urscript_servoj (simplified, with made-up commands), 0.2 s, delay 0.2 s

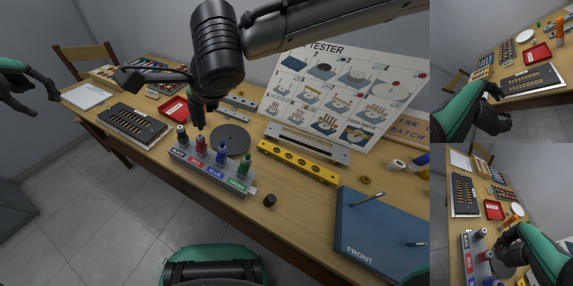R joints 136 27 -108 123 78 -67 88, 434 27 175, -1 0 -100, 98 22 -1, 0, tips 15 41 124, 25 57 127, 5 52 124, -10 43 56, -22 42 51. L joints 117 94 -89 108 92 -69 4, 485 425 205, 0 -1 -100, -98 19 0, 47, tips 15 -15 124, 23 -77 125, 6 -78 125, -10 -40 66, -21 -39 59. Torso joints 189. Base. Camera 167 -2 428, 63 -2 -78, -3 -100 1
right: servoj([2.3820, 0.4646, -1.8874, 2.1416, 1.3687, -1.1774, 1.5327])
right: rq_move(255)
right: set_thumb([0.015, 0.041, 0.124])
right: set_index([0.025, 0.057, 0.127])
right: set_middle([0.005, 0.052, 0.124])
right: set_ring([-0.010, 0.043, 0.056])
right: set_little([-0.022, 0.042, 0.051])
left: servoj([2.0384, 1.6375, -1.5476, 1.8884, 1.6125, -1.2102, 0.0702])
left: rq_move(130)
left: set_thumb([0.015, -0.015, 0.124])
left: set_index([0.023, -0.077, 0.125])
left: set_middle([0.006, -0.078, 0.125])
left: set_ring([-0.010, -0.040, 0.066])
left: set_little([-0.021, -0.039, 0.059])
set_torso([0.189])
set_base([0.000, 0.000, 0.0000])

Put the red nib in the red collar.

right: servoj([2.3787, 0.4592, -1.8860, 2.1443, 1.3663, -1.1779, 1.5409])
right: set_thumb([0.017, 0.052, 0.119])
right: set_index([0.022, 0.047, 0.123])
right: set_middle([0.005, 0.049, 0.122])
left: set_little([-0.021, -0.040, 0.059])
set_base([0.000, 0.000, 0.0002])
